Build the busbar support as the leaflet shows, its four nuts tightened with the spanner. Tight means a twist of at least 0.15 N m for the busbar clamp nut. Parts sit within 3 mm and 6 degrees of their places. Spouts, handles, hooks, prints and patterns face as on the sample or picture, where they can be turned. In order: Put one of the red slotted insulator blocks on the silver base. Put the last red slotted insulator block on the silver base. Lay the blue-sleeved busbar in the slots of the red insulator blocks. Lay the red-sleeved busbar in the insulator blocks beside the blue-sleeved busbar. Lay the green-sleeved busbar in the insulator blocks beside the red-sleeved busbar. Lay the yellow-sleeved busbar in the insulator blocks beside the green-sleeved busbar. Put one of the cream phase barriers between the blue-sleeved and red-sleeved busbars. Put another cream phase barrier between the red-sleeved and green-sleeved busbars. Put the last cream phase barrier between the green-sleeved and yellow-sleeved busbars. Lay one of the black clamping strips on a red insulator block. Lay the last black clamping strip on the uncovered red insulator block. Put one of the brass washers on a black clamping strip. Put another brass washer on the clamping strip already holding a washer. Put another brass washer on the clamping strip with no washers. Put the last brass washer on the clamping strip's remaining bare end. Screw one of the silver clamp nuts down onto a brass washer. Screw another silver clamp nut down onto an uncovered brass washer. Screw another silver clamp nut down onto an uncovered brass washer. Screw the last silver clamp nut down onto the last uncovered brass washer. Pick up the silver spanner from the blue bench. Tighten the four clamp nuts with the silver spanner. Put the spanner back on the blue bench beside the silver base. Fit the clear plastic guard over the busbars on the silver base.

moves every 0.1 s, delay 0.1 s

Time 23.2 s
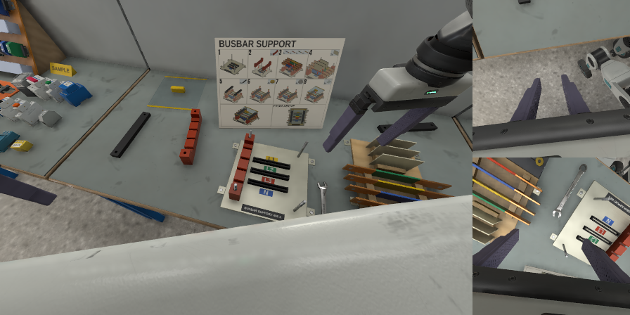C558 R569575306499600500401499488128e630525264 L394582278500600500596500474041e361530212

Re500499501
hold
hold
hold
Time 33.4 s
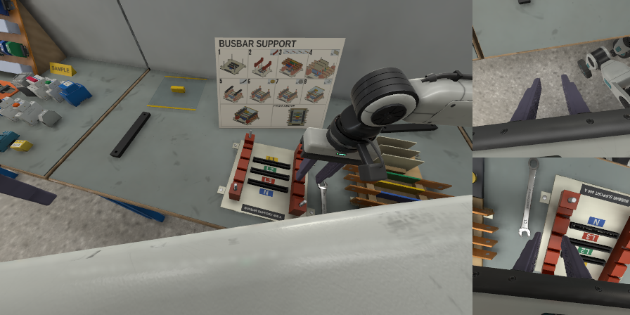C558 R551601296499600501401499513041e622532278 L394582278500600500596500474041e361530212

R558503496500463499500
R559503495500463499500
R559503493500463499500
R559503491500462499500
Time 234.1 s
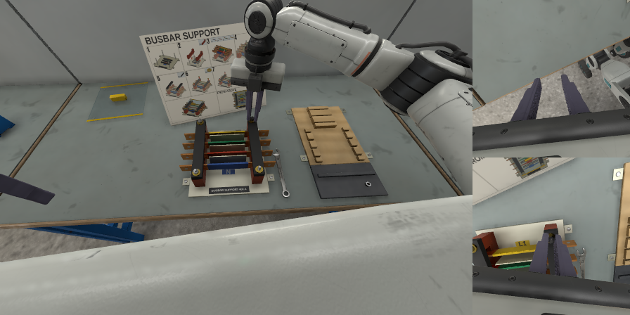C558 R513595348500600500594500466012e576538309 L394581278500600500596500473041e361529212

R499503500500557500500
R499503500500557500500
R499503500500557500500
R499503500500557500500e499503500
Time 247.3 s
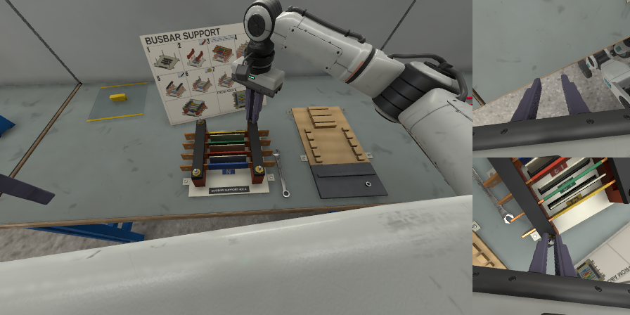C558 R512596347500600499428500569012e575543309 L394581278500600500596500473041e361529212

R500501501501555500500
R500501501501537500500
R500501501500514500500
R501501501500503500500
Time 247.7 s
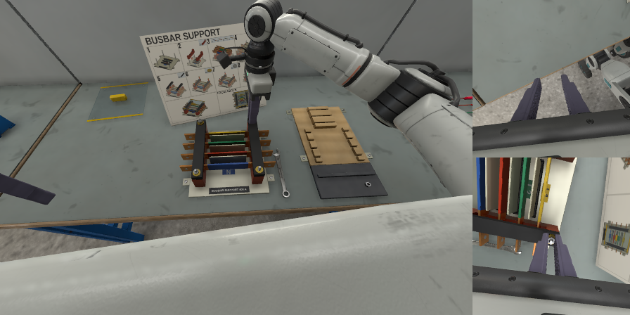C558 R512596348500600500494500600012e574545308 L394582278500600500596500473041e361529212

hold
R501501501500500500510
R501501501500500500508
hold
hold
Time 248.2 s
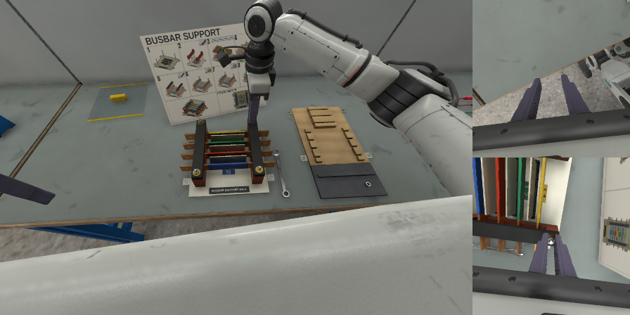C558 R512596348500600500496500600012e574545308 L394582278500600500596500473041e361529212

R500500500500498500500
R499500500500480500500
R499500500500457500500e502493501
R500500500500446500500
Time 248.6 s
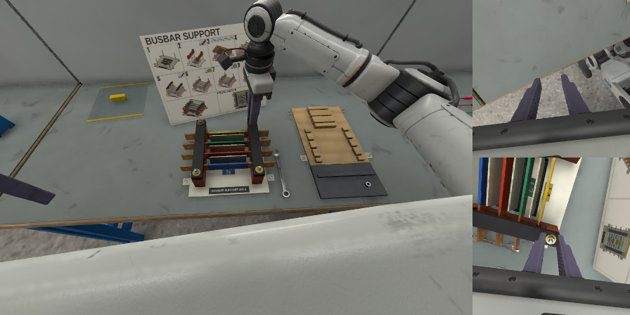C558 R512597348500600500475500597022e574545308 L394582278500600500596500473041e361529212

R500499500501444500500
R500499500500443500500
R500499500500443500500
R500500500500443500500e502492501
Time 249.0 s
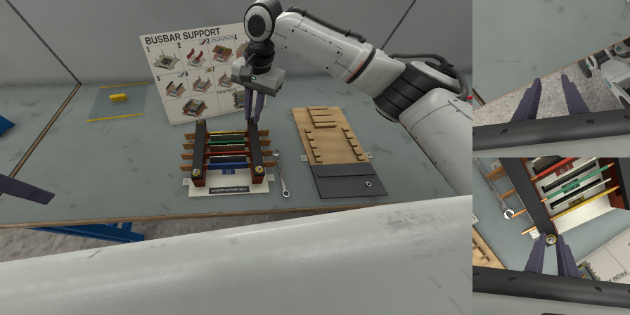C558 R512596348500600500410500544020e575542309 L394581278500600500596500473041e361529212

R500500500500443500500
R500500500500443500500
R500500500500443500500
R500500500500443500500
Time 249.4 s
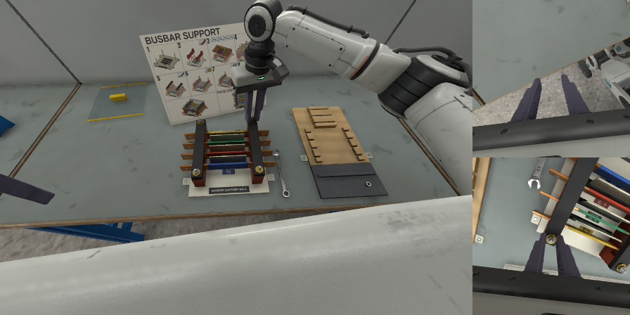C558 R512596348500600500409500459020e576540309 L394581278500600500596500473041e361529212

R500500500500443500500e500494501
R500500500500444500500
R500500500500444500500
R500500500500443500500
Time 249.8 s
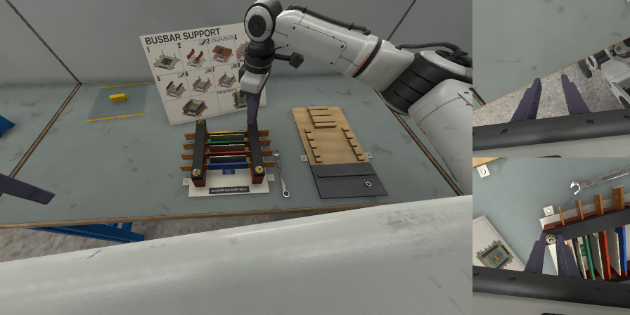C558 R512596348500600500472500404020e576538309 L394581278500600500596500473041e361529212

R500500500500443500500
R500500500500443500500e502493500
R500499501501443500500
R500499500500443500500
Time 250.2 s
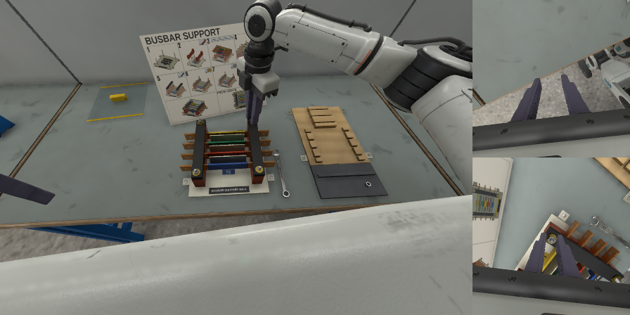C558 R512596348500600500556500417020e576537309 L394581278500600500596500473041e361529212

R500500500500443500500
R500500500500443500500
R500500500500443500500
R500500500500443500500e501496500
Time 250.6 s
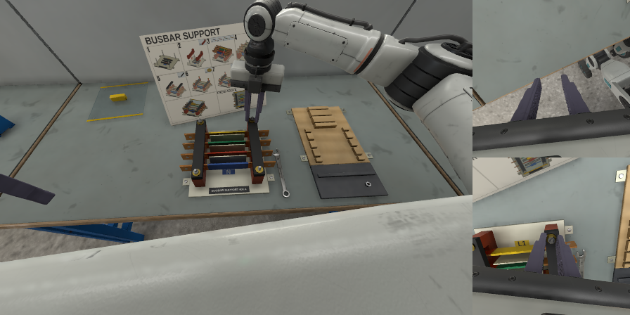C558 R512596348500600500600500490020e576536309 L394581278500600500596500473041e361529212

R500500500500445500497
R500500500500463500496
R500500500500486500500
R500500500500497500497
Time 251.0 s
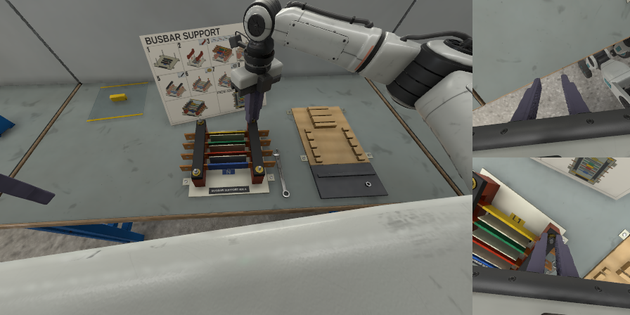C558 R512596348500600500585500553016e576535309 L394581278500600500596500473041e361529212

hold
R500500500500501500497
hold
hold
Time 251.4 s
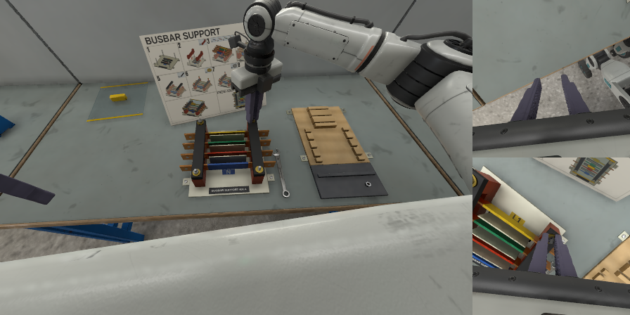C558 R512596348500600500585500553013e576535309 L394581278500600500596500473041e361529212

R500500500500501501496
R500500500500519501509
R500500500500543500500
R500500500500555500500e500500500
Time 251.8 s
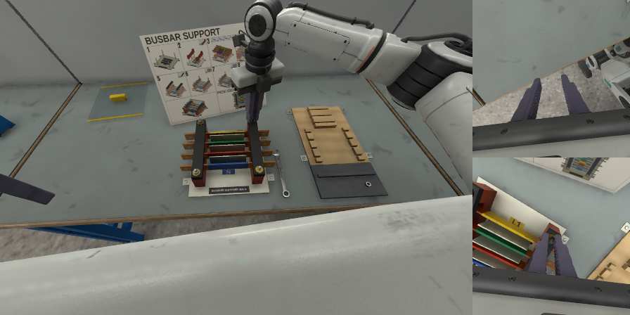C558 R512596348500600500594500534013e577535309 L394581278500600500596500473041e361529212

R500500500500557500500
R499500500500557500500
R499500500500557500500
R499500500500557500500e499502500
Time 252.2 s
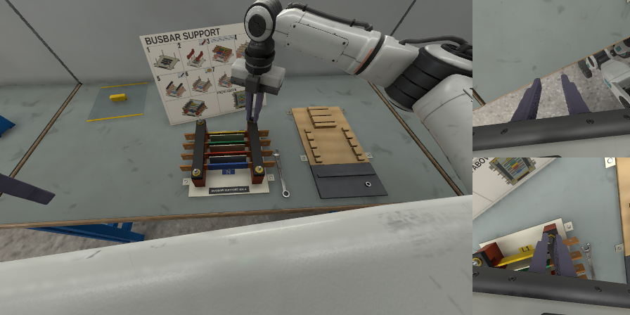C558 R513596348500600500586500450013e576536309 L394581278500600500596500473041e361529212

R499500500500558500500
R499500500500558500500
R499500500500557500509e499502500
R499500501500558500509
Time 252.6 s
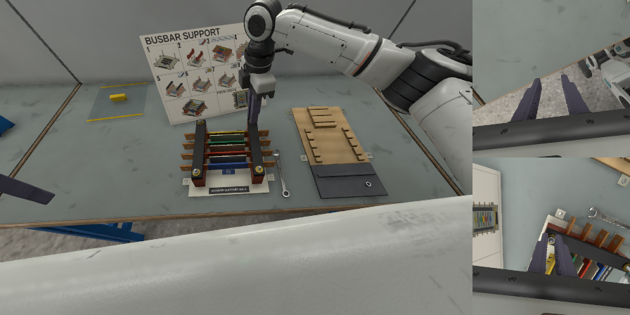C558 R512596348500600500517500401014e576538309 L394581278500600500596500473041e361529212

R500500501500558500509
R500500501500558500509e499502500
R500501500500558500500
R500501500500557500497
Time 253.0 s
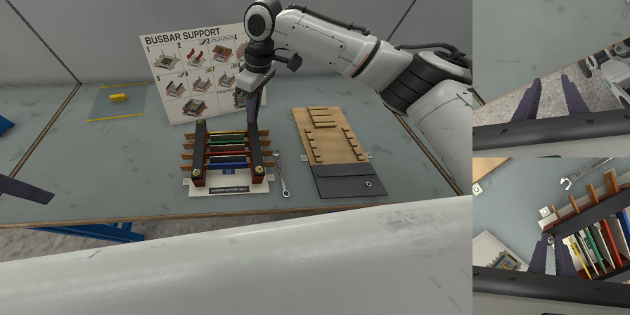C558 R512596348500600500434500425014e576539309 L394581278500600500596500473041e361529212

R500500500500557500500
R500500499500557500500e499503500
R500500500500557500509
R499500500500558500500
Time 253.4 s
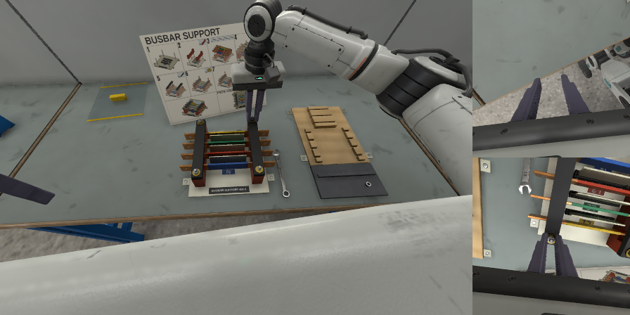C558 R513596348500600500400500502014e575540309 L394581278500600500596500473041e361529212

R499501500500556500509e498503500
R499501499500538501500
R499500499500515501500
R499500500
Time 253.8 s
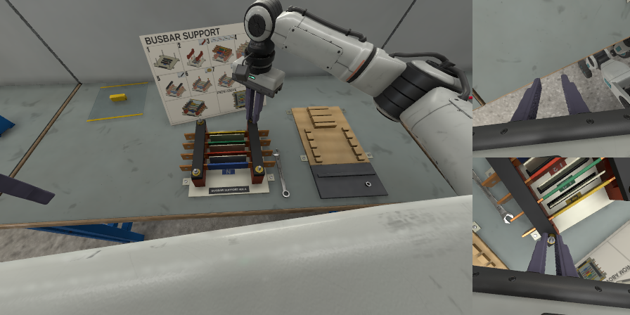C558 R513596348500600500423500564015e575542309 L394581278500600500596500473041e361529212

hold
hold
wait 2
R500493500
R501485499500499500500
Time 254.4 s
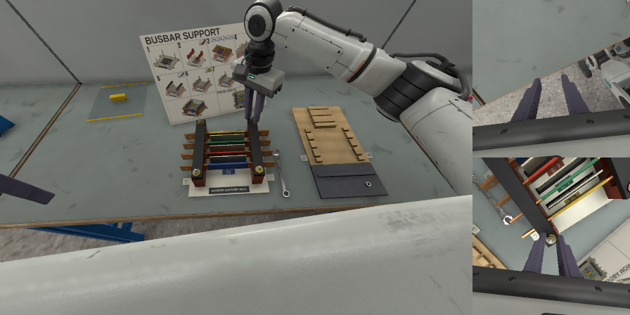C558 R512596348500600500423500564022e575542309 L394581278500600500596500473041e361529212

R509480494500492500500
R520481489500483500500e523486496
R535493481500470500500e541486489
R547507473500460500500
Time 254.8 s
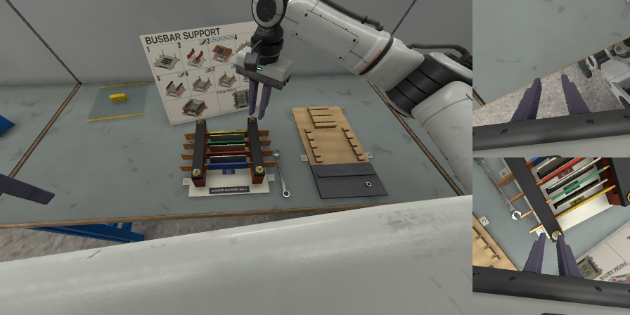C558 R517588345500600500416500554022e580538308 L394581278500600500596500473041e361529212

R552513469499456500500
R552514469499455499500
R551514469499454499500
R552514469499454499500
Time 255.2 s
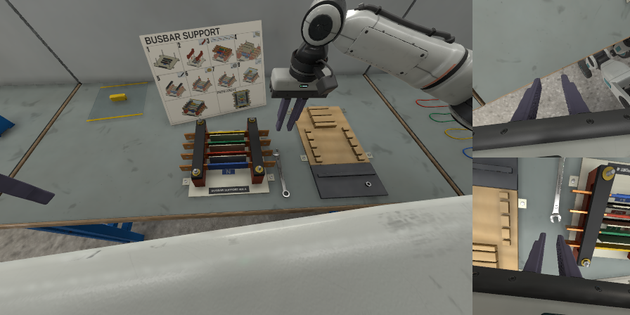C558 R538593332500600501400500492022e603538296 L394581278500600500596500473041e361529212

R552513470499455500500
R552513470499455500500
R551513470500454499500
R551513469500454499500
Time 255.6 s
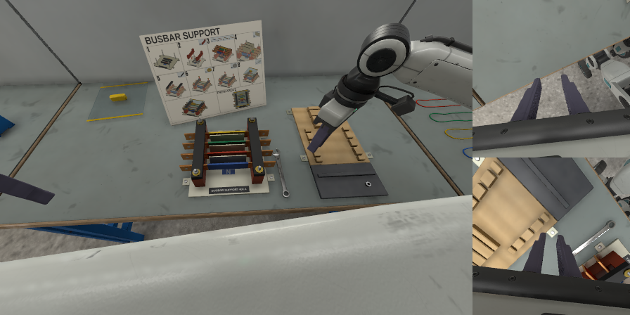C558 R561599318499600500429500429022e623537276 L394581278500600500596500473041e361529212

R552513469499455499500
R552513470499455499500
R549513472500456500500
R544512474500460500500
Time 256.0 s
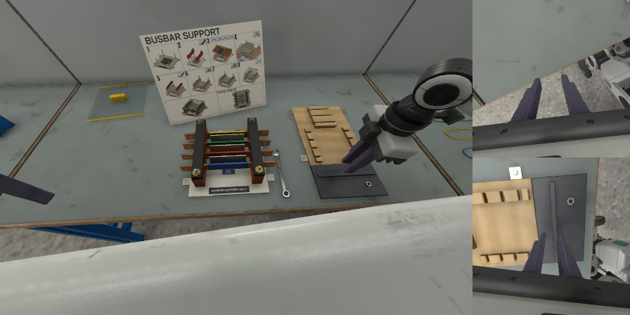C558 R584604305500600500491500400022e634530249 L394581278500600500596500473041e361529212

R532511481500472499500
R518509490500484499500
R508506496499493500500
hold
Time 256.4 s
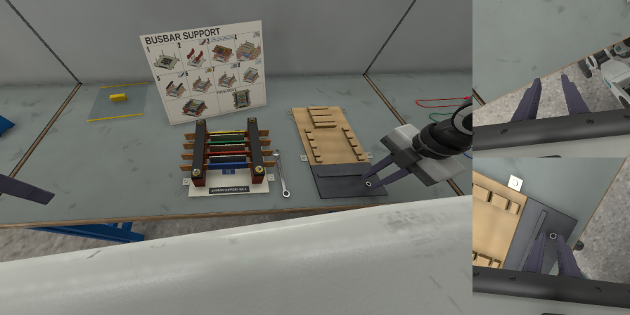C558 R598609296500600500534501406022e636522234 L394581278500600500596500473041e361529212

R500500500
hold
hold
hold
R500501500
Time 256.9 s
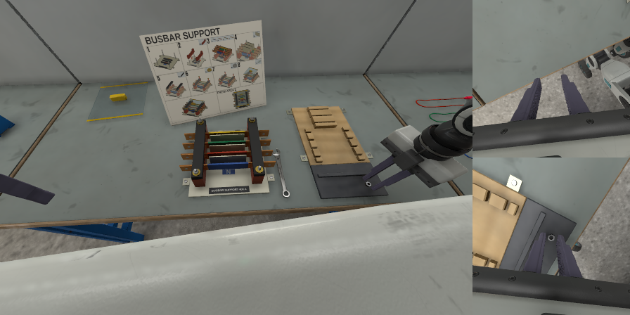C558 R599610296500600500536500407022e636522234 L394581278500600500596500473041e361529212

R500503500
R500505500
R500505500
R500505500
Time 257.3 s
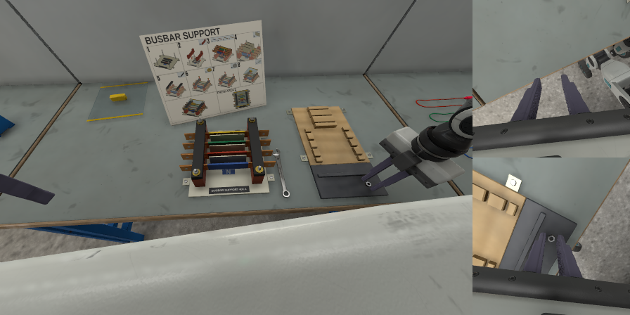C558 R599611296500600500536500407022e636522234 L394581278500600500596500473041e361529212

R500505500
R500504500
hold
hold
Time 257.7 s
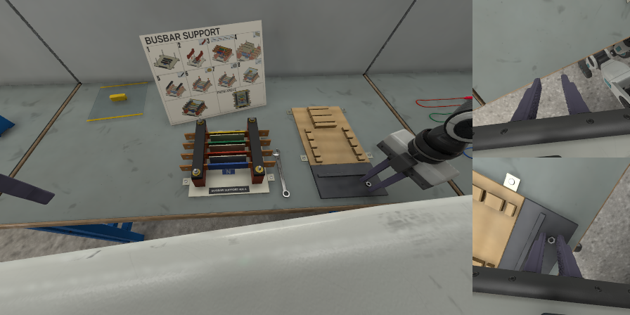C558 R599613296500600500536500407022e636523235 L394581278500600500596500473041e361529212

R500500500501500500478
hold
hold
hold
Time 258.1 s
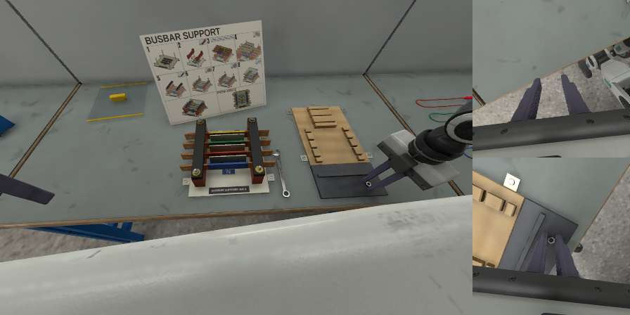C558 R599613296500600500535500407012e636522234 L394581278500600500596500473041e361529212

hold
hold
R500492500
R497485501500497500500
R483482501499486500500
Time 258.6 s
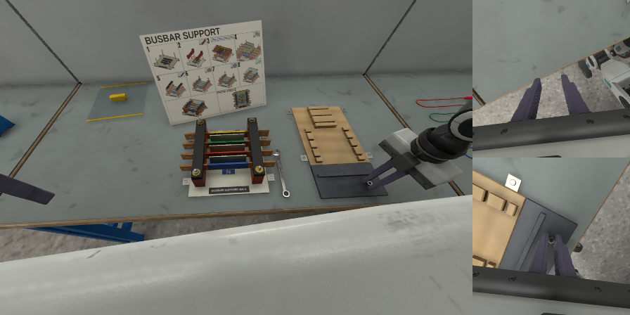C558 R598611296500600501536501407012e636522234 L394581278500600500596500473041e361529212

R467481502499473500500
R454483502500463499500
R447486502500458500500
R445487503500455501500
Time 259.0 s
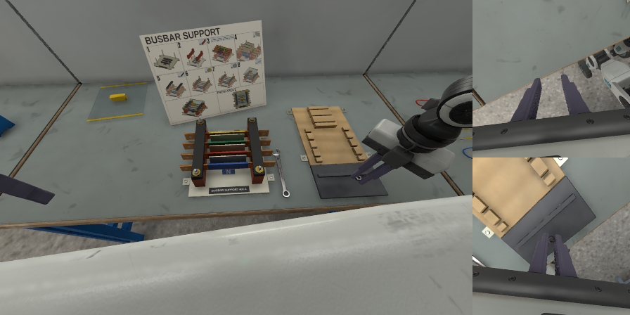C558 R582603297501600500573500432012e636526242 L394581278500600500596500473041e361529212

R444487503500455501500e483520556
R444487503500455500500e475517561
R444487503500455500500e469514561
R444488502499455501500
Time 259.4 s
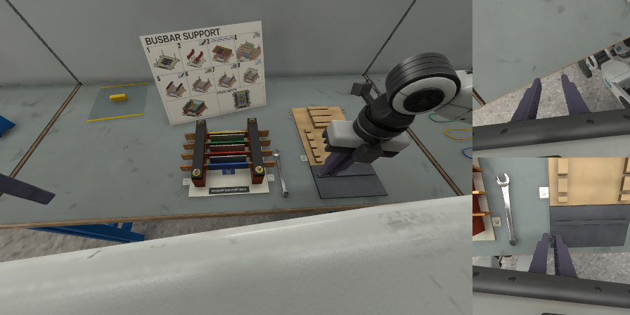C558 R558597298501600501600499496012e628536267 L394582278499600500596500473041e361529212

R444488503499455501500
R444488503500455501500
R445488503500455500500e447498545
R447490502500457500500e450487537
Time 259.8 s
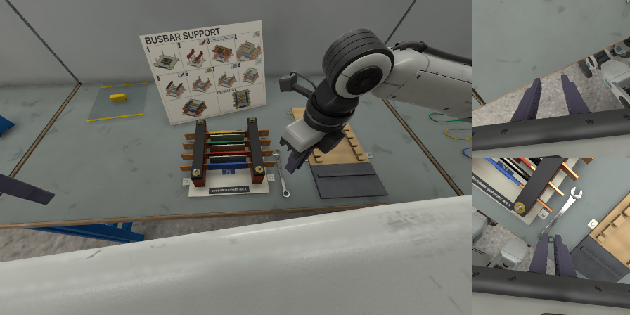C558 R533592300500600500579500561012e609540292 L394581278499600500596501473041e361529212

R452494502500462501500e455487527
R467501501500474502500
R483508500500486501500
R494507500500494501500
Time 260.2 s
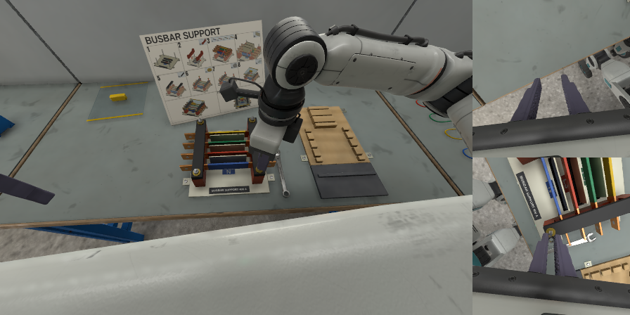C558 R516590301501600500541500591012e590536305 L394581278500600500596500473041e361529212

hold
hold
hold
R500500501
R500501501
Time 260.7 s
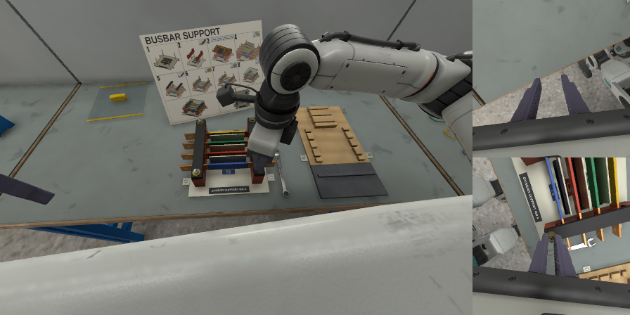C558 R515592301500600500538500592012e589537305 L394581278500600500596500473041e361529212

R500503501
R500505500
R500505500
R501506500
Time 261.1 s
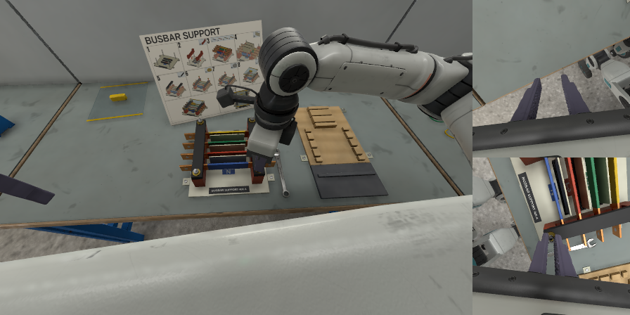C558 R515593301500600500538500592012e589537305 L394581278500600500596500473041e361529212

R500505500
R500504500
R500503500
hold
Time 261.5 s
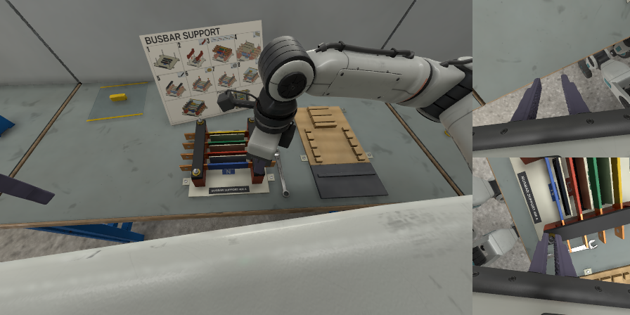C558 R515595301500600500538500592012e589539305 L394581278500600500596500473041e361529212

hold
R501500501501524500500
R501501501501549500500
R501501501500556500500
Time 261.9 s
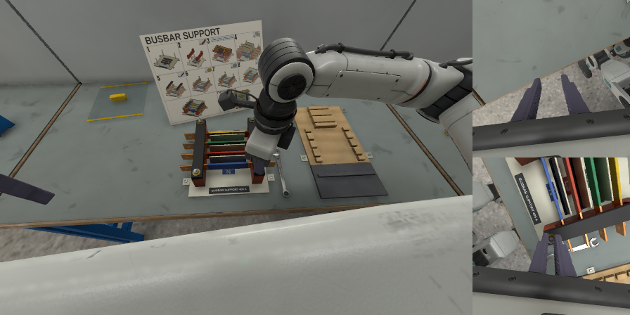C558 R515595301500600500551500586012e589539305 L394581278500600500596500473041e361529212

R501501501500557500500
R501501501500558499500
R501501501500557499500
R501501501500557500500e499498500
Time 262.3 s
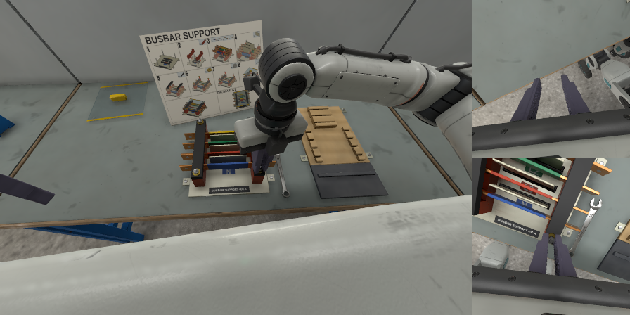C558 R515595301500600500599500516012e589541304 L394581278500600500596500473041e361529212

R501501501500558500500
R501501501500558499500
R501501501500557499500
R501501501500557500500
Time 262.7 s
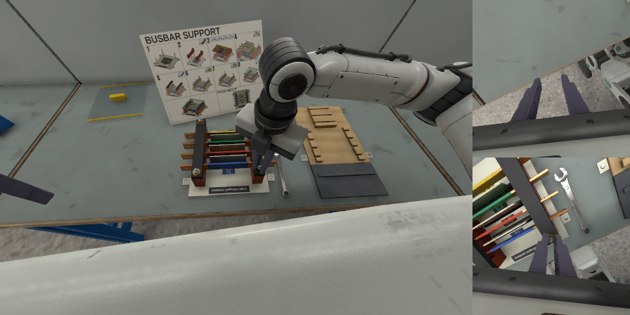C558 R515595301500600500576500435012e589540304 L394581278500600500596500473041e361529212

R501501501500557500500e499495500
R501501501500557500500e500488501
R501501501500558500500
R501501501500558500500
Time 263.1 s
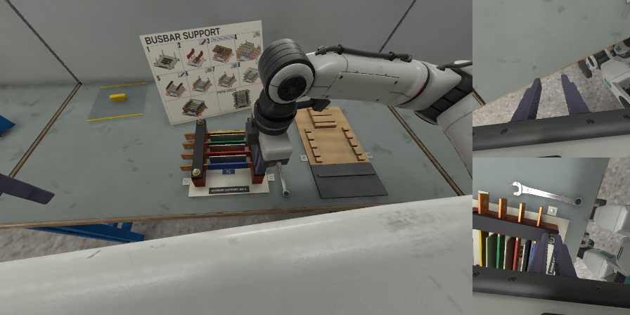C558 R515595301500600500500500400012e589539305 L394581278500600500596500473041e361529213

R501501501500557500500
R501501501500557500500
R501501501500558500500
R501501501500558500500
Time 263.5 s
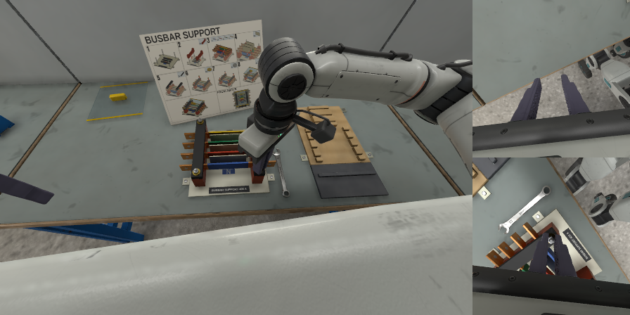C558 R515595301500600500423500436012e589540305 L394581278500600500596500473041e361529213

R501501501500557500500e501501499
R501501501500557500500
R501501501500557500500
R501501501500557500500
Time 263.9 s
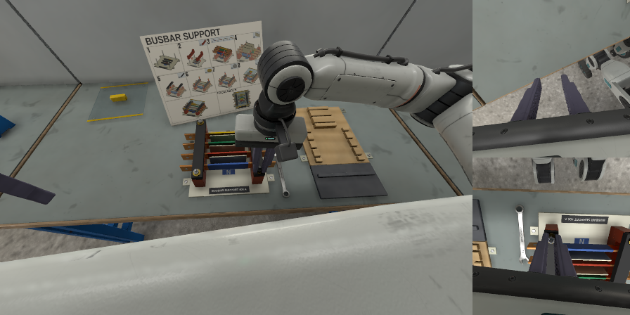C558 R515596301500600500400500507012e588541304 L394582279500600500596500473041e361529212

R501501501500554500510
R501501501500534500508
hold
R501501501500502500500
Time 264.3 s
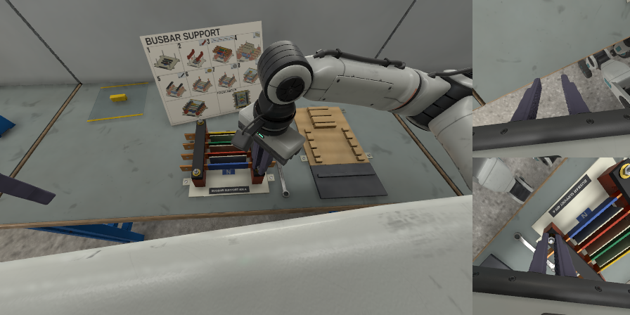C558 R515596301500600500438500578012e588543304 L394582278500600500596500473041e361529212

R500500500500496500500
R500499499500477500500e501495501
R500500499500456500500
R500500500500447500500
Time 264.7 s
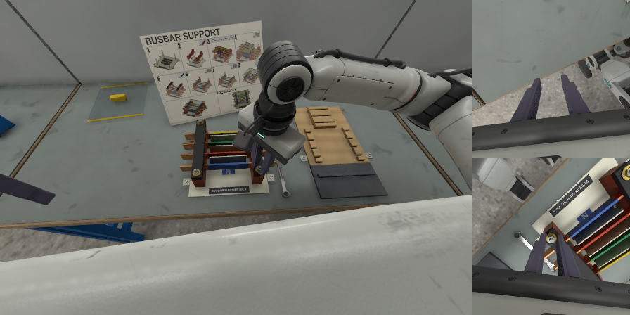C558 R515596301500600500428500569020e588542304 L394581278500600500596500473041e361529212

R499500500500446500500
R499500500500445500500
R500500500500445500500
R501500500500446500500e501495500
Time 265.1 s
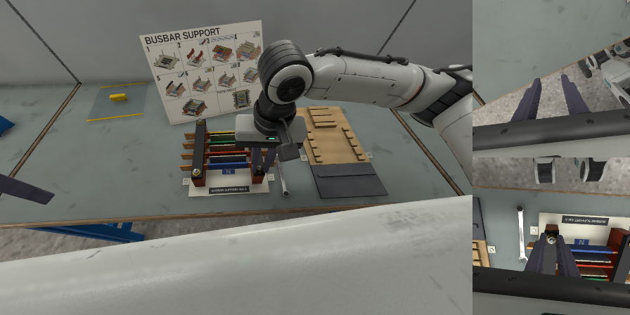C558 R515596301500600500400500494020e588541304 L394581278500600500596500473041e361529212

R500500500500446500500
R500500500500445500500
R500500500500445500500
R500500500500445500500
